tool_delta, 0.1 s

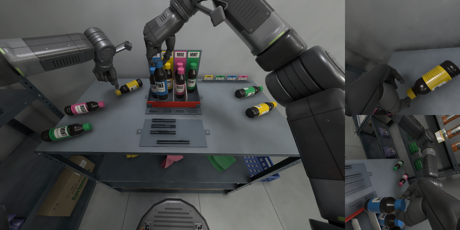R -47 167 389, -16 94 31, -89 0 -45, 12, tips 15 28 124, 15 65 126, 6 45 62, -11 42 56, -22 42 51. L -288 321 493, 3 100 -3, 70 -4 -72, 22, tips 15 -21 124, 15 -73 126, 6 -44 74, -10 -40 66, -22 -39 59. Base. Head 2 40. Camera 1290, 0 74 67, 100 0 0

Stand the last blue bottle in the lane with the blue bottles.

R465520513494495483488t502517495i503484495m500500500r500500500l500500500 L500501500500500500501t500500500i500500500m500500500r500500499l500500500 B500500500
